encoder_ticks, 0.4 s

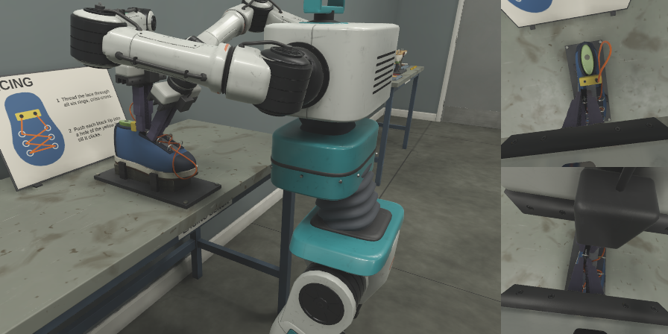R joints 111 -7 -105 95 -105 79 -73, 473 103 1008, 57 -1 -82, -3 -100 -1, 7. L joints 103 26 -93 87 97 -91 -120, 511 101 1026, 8 -1 -100, -3 -100 0, 13. Torso joints 376. Base. Camera -227 812 1301, 46 -81 -37, -86 -50 1
3314,1964,855,3124,857,2946,1215,7,3214,2338,994,3039,3155,1014,684,13,376,0,0,2048

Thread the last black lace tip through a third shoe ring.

3313,1964,855,3122,856,2944,1212,0,3207,2339,992,3041,3151,1018,684,0,376,0,0,2048
